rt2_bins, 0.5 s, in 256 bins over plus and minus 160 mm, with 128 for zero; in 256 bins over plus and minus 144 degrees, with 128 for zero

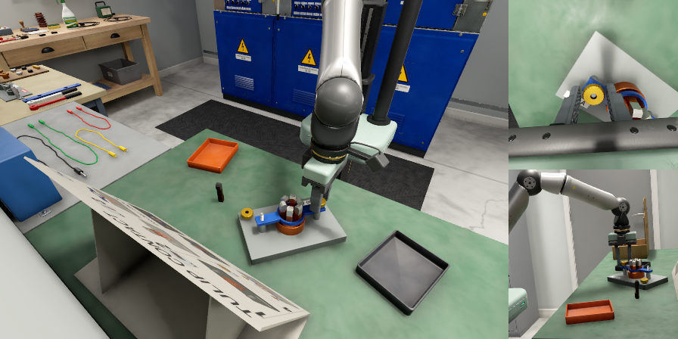R 585 194 78, 0 0 -100, 100 2 0, 34. Camera 993 332 486, -63 -48 -62, -59 80 -2

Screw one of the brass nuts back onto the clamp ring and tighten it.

0 127 128 128 128 128 185 176
